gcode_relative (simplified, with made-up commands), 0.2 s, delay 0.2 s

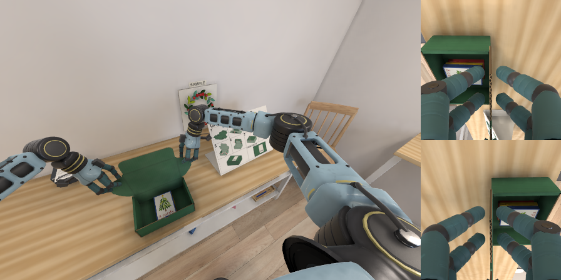R 566 -147 989, 0 34 -94, -100 2 1, 12, tips 18 -14 131, 19 14 131, -19 15 131, -19 -15 131. L 571 144 990, -2 -34 -94, 100 -2 -1, 12, tips 19 13 131, 19 -15 131, -19 -15 131, -19 14 131. Base. Camera 131 -40 1461, 68 -36 -64, -47 -88 0

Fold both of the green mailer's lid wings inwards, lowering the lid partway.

T1 G91 G1 X0.0 Y0.0 Z0.0 A0.0 B0.0 C0.0 S0.0
T1 M100 (thumb) 0.0 3.6 0.0
T1 M100 (index) 0.0 -3.0 0.0
T1 M100 (middle) 0.0 -2.9 0.0
T1 M100 (ring) 0.0 2.9 0.0
T2 G91 G1 X0.1 Y0.1 Z-0.4 A0.0 B0.0 C0.0 S0.0
T2 M100 (thumb) 0.0 -3.2 0.0
T2 M100 (index) 0.0 3.2 0.0
T2 M100 (middle) 0.0 2.9 0.0
T2 M100 (ring) 0.0 -3.5 0.0
